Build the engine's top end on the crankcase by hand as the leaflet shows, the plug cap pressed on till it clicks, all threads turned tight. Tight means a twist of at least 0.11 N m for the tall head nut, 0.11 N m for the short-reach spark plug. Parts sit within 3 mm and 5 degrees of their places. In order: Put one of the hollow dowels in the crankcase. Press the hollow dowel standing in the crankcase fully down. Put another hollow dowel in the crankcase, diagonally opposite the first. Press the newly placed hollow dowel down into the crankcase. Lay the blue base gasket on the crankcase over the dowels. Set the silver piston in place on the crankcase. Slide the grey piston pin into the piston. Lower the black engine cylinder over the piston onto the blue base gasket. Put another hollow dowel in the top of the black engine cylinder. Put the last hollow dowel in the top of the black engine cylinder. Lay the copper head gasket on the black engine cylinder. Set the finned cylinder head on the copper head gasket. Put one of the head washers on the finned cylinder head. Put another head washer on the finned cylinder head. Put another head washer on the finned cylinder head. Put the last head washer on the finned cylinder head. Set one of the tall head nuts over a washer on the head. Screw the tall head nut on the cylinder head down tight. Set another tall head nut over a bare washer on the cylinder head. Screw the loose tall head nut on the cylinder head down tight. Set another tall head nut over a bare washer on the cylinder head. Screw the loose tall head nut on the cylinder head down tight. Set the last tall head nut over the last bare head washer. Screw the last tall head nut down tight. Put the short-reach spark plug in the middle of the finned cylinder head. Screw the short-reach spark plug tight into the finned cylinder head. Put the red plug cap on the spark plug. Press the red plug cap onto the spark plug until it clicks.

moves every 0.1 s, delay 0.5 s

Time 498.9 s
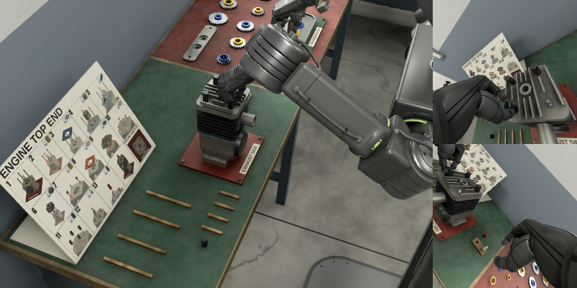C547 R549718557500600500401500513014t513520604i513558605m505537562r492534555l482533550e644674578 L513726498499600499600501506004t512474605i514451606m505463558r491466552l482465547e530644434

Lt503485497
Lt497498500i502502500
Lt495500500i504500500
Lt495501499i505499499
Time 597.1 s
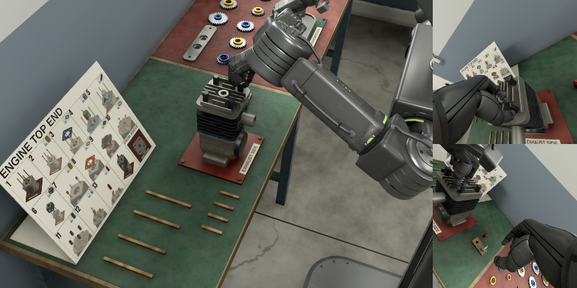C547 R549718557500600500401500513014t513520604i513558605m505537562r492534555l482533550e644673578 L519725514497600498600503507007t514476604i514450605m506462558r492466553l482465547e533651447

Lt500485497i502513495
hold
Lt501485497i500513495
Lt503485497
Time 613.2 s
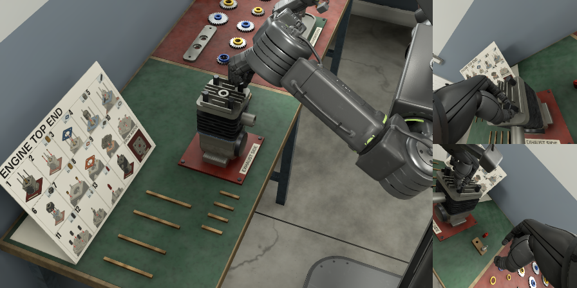C547 R549718557500600499401500513014t513520604i513558605m505537562r492534555l482533550e644673578 L519725514497600498600503507004t512474605i515453606m506462558r492466553l482465547e533651447

Lt494500499i506500500
Lt494501499i505499499
Lt499503500i500496500
Lt506505500i495494500
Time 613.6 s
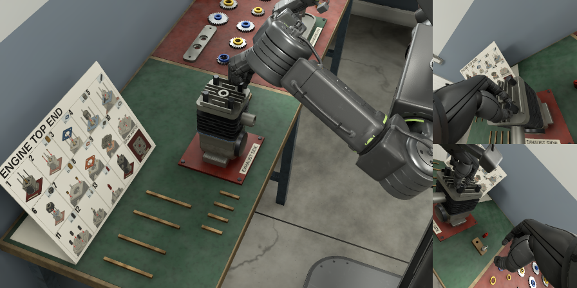C547 R549718557500600500401500513014t513520604i513558605m505537562r492534555l482533550e644673578 L519725514497600498600503507002t508473605i518453606m506462558r492466553l482465547e533651447

Lt511505500i491495500
Lt511504500i491497500
Lt506498499i495503499
Lt503491498i499510498
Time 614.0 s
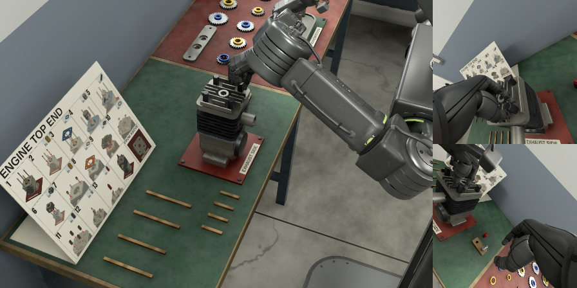C547 R549718557500600500401500513014t513520604i513558605m505537562r492534555l482533550e644673578 L519725514497600498600503507001t502472604i523454606m506462558r492466553l482465547e533651447

Lt501485497i502514497
Lt498486497i502513496
Lt498486497i502513496
hold
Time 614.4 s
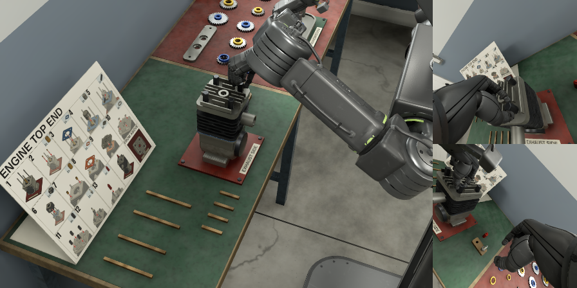C547 R549718557500600500401500513014t513520604i513558605m505537562r492534555l482533550e644673578 L519725514497600498600503507010t512478605i515448606m506462558r492466553l482465547e533651447

Lt499485496i503513495
Lt499485496
Lt499484496i503514495
hold
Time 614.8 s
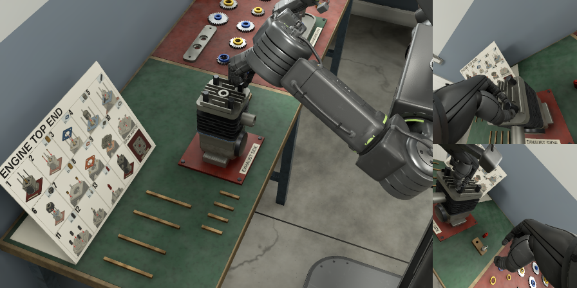C547 R549718557500600500401500513014t513520604i513558605m505537562r492534555l482533550e644673578 L519725514497600499600503507005t513475605i514452606m506462558r492466553l482465547e533651447

Lt500484497
Li498514495
Lt502487498i498511497
Lt499492498i499505498
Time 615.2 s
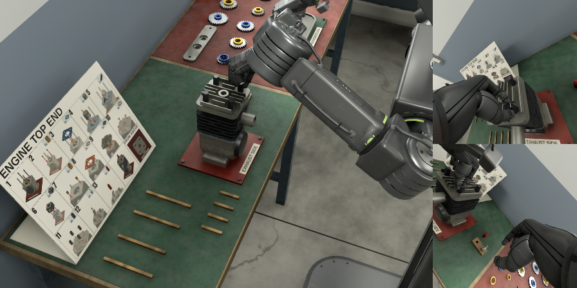C547 R549718557500600499401500513014t513520604i513558605m505537562r492534555l482533550e644673578 L519725514497600499600503507005t511475605i516452606m506462558r492466553l482465547e533651447

Lt494498499i502499500
Lt492500499i504497500
Lt495501499i501496500
Lt503504500i496494500
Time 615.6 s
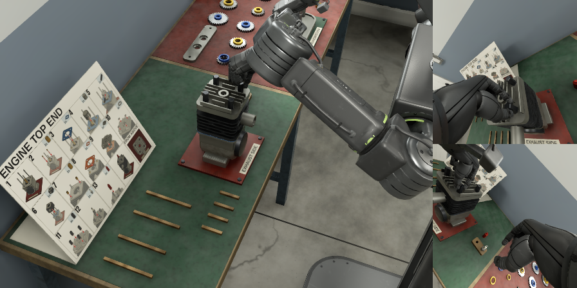C547 R550718557500600499401500513014t513520604i513558605m505537562r492534555l482533550e644673578 L519725514497600499600503507002t509473606i521455606m506462558r492466553l482465547e533651447

Lt509505500i492494500
Lt510504500i491496500
Lt498499500i501501500
Lt500499500i500499500m500501503r500500502l500501502
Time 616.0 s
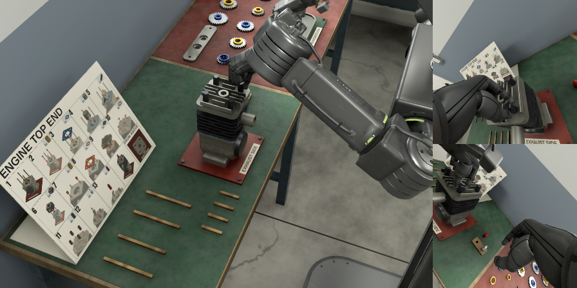C547 R549718557500600500401500513014t513520604i513558605m505537562r492534555l482533550e644673578 L519725514497600499600503507002t503473605i523455606m506462558r492466553l482465547e533651447

Lt503499499i498497499m499501504
Lt505500499r500500503l501501502
Lt504500499
L501500498t502502500i498497500r500500501
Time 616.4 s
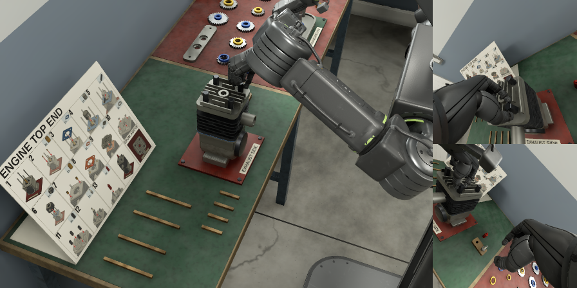C547 R549718557500600499401500513014t513520604i513558605m505537562r492534555l482533550e644673578 L519725514497600498600503507009t510477605i516448606m506462558r492466553l482465547e533651447

L502501498501499498500t500503500i498496500
L502501498501499497500i499497500
L502501498501499497500
hold
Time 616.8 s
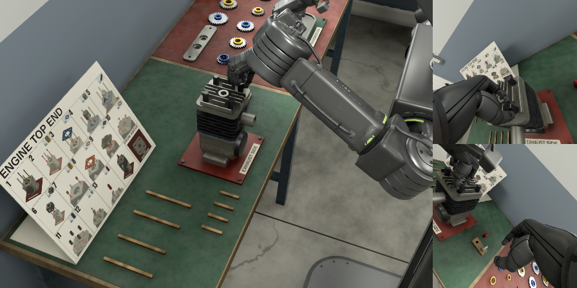C547 R549718557500600500401500513014t513520604i513558605m505537562r492534555l482533550e644673578 L519725514497600499600503507009t512477605i515446605m505463562r492466555l482467549e533651447

hold
hold
L501499499t500497500i500503500
Lt500495500i500504500
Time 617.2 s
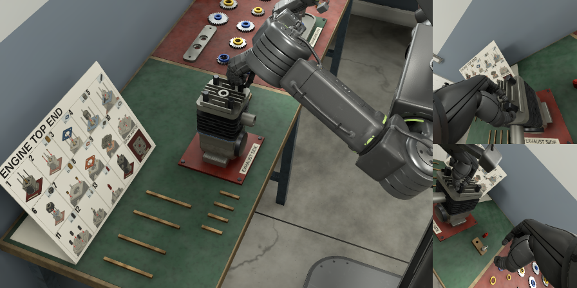C547 R549718557500600499401500513014t513520604i513558605m505537562r492534555l482533550e644673578 L519726514498600499600502507014t513479604i513442605m505463562r492466556l483467550e533652447

L501499499i500504500
Lt500496500i500504500
L501499499t500496500i500505500
Lt500496500i500505500
Lt500496500i500505500
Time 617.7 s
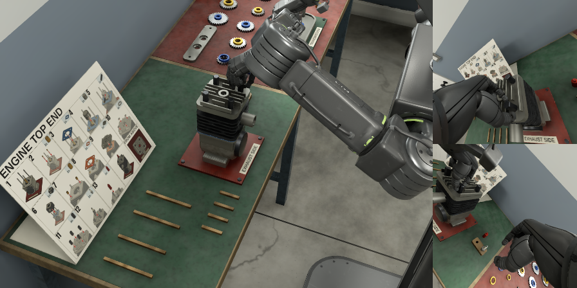C547 R549718557500600500401500513014t513520604i513558605m505537562r492534555l482533550e644673578 L520726514500600499600500508014t513480604i513442605m505463562r492466556l483467550e532652446

Lt500496499i500505499
Lt501487495i502514494m500500498r500500498l500500499
Lt502478490i504522489m500500497l500500498
Lt503476489i505523488r500500497
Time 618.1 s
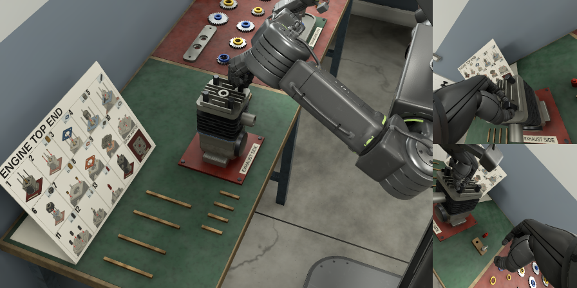C547 R549718557500600500401500513014t513520604i513558605m505537562r492534555l482533550e644673578 L520726514500600499600500508006t513474604i513448605m505463562r492466556l483467550e533652446

Lm500500497l500500498
L501499499i504523489r500500498l500500498
Lm500500497r500500498
Lr500500498l500500498
L501499499500503500500e496504497
L501499499500510500500m500500498r500500498l500499498e491507491
L501499499500518500500e485510484
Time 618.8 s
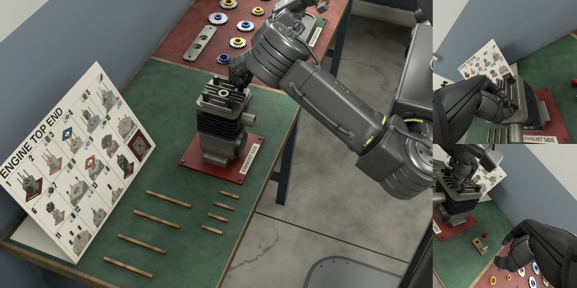C547 R549718557500600500401500513014t513520604i513558605m505537562r492534555l482533550e644673578 L520726514500600499600500508002t513471604i513451605m505463558r492466553l482467547e533652447

L501499499501522500500m500500498r499500498l500499498e482512479
L500499499501524500500
L500499499501525500500t501477490m500499498r500499499l500499499
L500499500500525500500
L501499500500525500500
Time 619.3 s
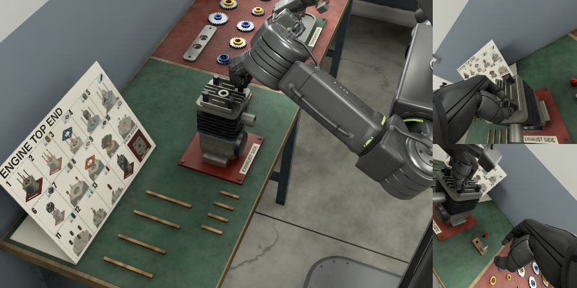C547 R549718557500600499401500513014t513520604i513558605m505537562r492534555l482533550e644673578 L520726514500600499600500504002t513471604i513450605m505463556r492466550l482466545e532653446

L501499500500525500500t499477490r500499499
L501499500500525500500
L501499500500525500500
L501499501501525500500t497478490i505524488r499499499
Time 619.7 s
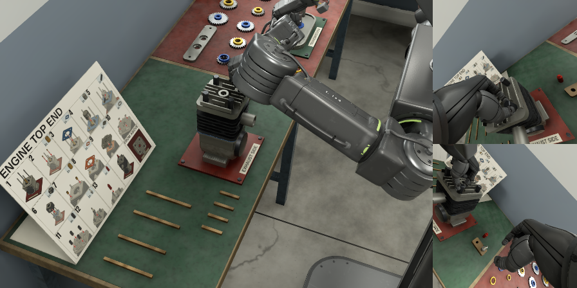C547 R549718557500600500401500513014t513520604i513558605m505537562r492534555l482533550e644673578 L520726514500600500598500479002t516471604i513450605m505463554r492466548l482465543e526656439

L501499501501525499500
L501499501501525499500t495477490
L501499501500525500500
L502499501500525500500
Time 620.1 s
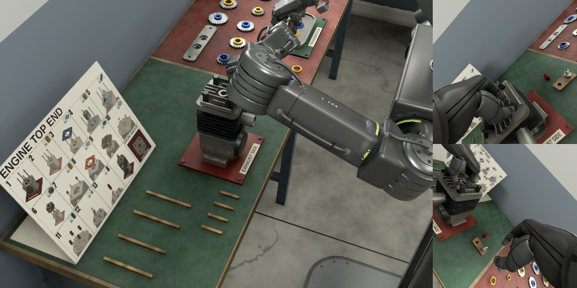C547 R549718557500600500401500513014t513520604i513558605m505537562r492534555l482533550e644674578 L520726514499600499588500453002t517471604i513450605m505462553r492465547l482465543e523656433

L502499501500523500500e496503489
L502499501501518500500t493477490
L502499501501514500500
L502499499500496500500t490477490i505525488
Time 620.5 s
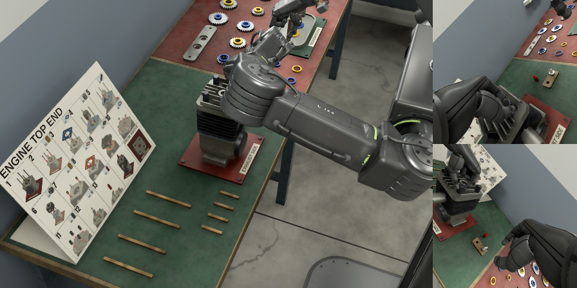C547 R549718557500600500401500513014t513520604i513558605m505537562r492534555l482533550e644674578 L519726514500600500572500430002t518471604i513451605m505462553r491464547l482465543e521658427

hold
hold
hold
Lt489477490i505525487
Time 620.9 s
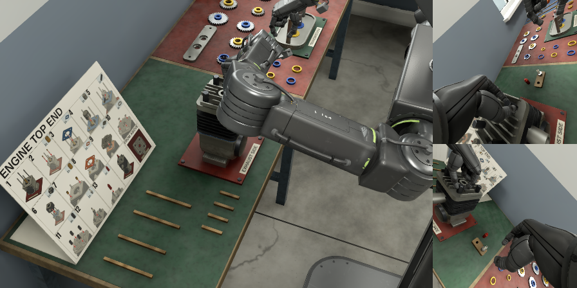C547 R549718557500600500401500513014t513520604i513558605m505537562r492534555l482533550e644674578 L519726514499600500552500415002t519471604i513451605m505462553r491464547l482465543e519659423

L501499499
hold
hold
Lt488477489
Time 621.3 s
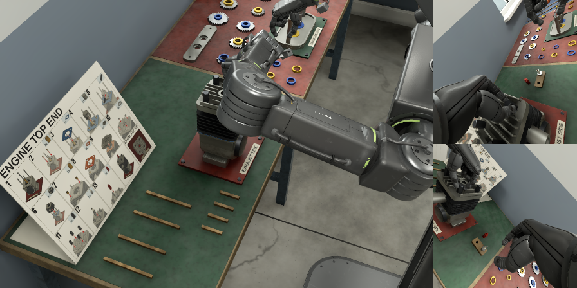C547 R549718557500600500401500513014t513520604i513558605m505537562r492534555l482533550e644674578 L519726514499600500555500416002t519471604i513450605m505462553r491464547l482465543e519659423

L501499499500500500500
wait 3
Lt492481492i504521490
Lt496493498i502509497
Lt500501500i500499500
Li500499500
Lt499502500i500498500
Lt499502500i500498500
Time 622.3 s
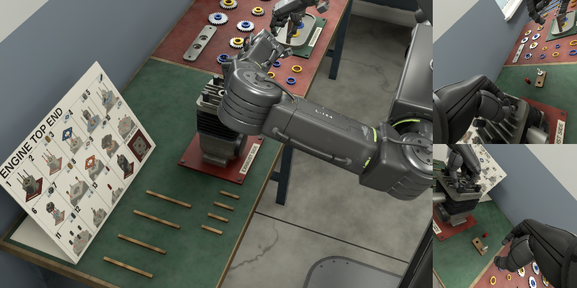C547 R549718557500600500401500513014t513520604i513558605m505537562r492534555l482533550e644673578 L519726514499600499556500417002t518471604i513450605m505462553r491464547l482465543e519659423

Lt498505500i499496500m500500501r500500501l500500501
Lt496506500i500494500m500502503r500501503l500502502
Lt496505500i500496500m500503505r501503504l501503503
Lt496502500m500501504r500501505l500501503
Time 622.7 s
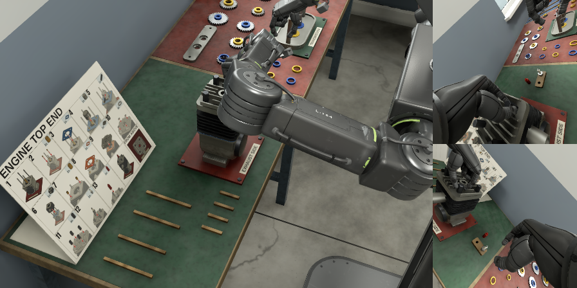C547 R549718557500600500401500513014t513520604i513558605m505537562r492534555l482533550e644673578 L519726514499600499556500417005t519473605i513448606m505462553r491464547l482465543e519659423

Lm500500503l500500502
Lt498500500m500500502r500500502l500500501
Lm500500502r500500502l500500501
Lm500500502l501500501
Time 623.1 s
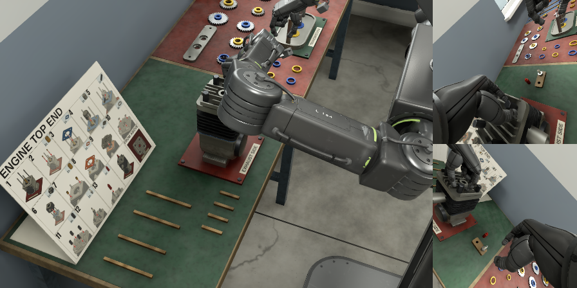C547 R549718557500600500401500513014t513520604i513558605m505537562r492534555l482533550e644673578 L519726514499600499555500417012t516478605i513443606m505463555r491465549l481466544e519659423

Lm500500502r500500502l501500501
Lm500500502l500500501
Ll500500501
Lm500499501r500500501l500500501
Lm500499501l500500501
R498503499500498500500t500502500i500498500 L500495497l500500501
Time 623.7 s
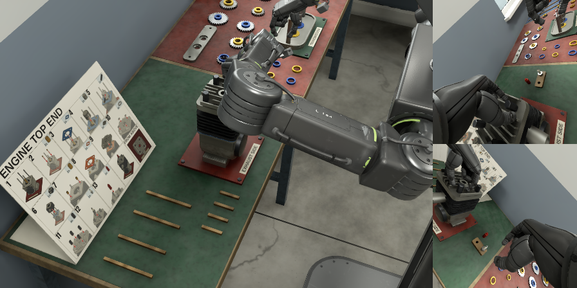C547 R549718557500600500401500513014t513520604i513558605m505537562r492534555l482533550e644673578 L519726514499600499555500417014t513480605i513442606m505464559r492466553l481467547e519659423

R493512501500494500500t500500501i500500501 L500485496
R486525503500489500500i500501500 L497478487500499500500
R479538506500484500500t500499500i500501500 L493477469500497500500l501500501
R474547508501480501500e470506504 L488480452500495500500e498487453
R471553509501478501500e463509504 L484481439500494500500e499489442
R469556509501477501500 L483483434500493499500e502491436
R469557509500476501500 L482486431500493499500e505496432
